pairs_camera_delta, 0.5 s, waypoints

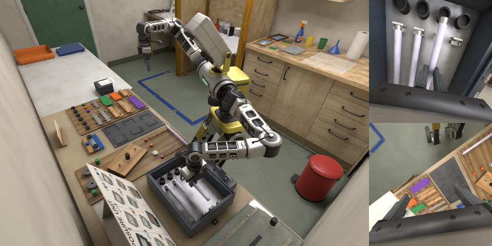R -226 -352 1278, -1 77 64, 29 61 -74, 110. L 38 273 964, -2 77 64, 78 -39 49, 14. Base. Camera 888, 1 -77 -64

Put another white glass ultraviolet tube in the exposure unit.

R: position x=+0 y=+0 z=+0 | L: position x=+16 y=+26 z=-3 rotation rx=+1.7 ry=-0.8 rz=+1.0 grip=-7 | base forward=+0 left=+0 turn_left=+0.0
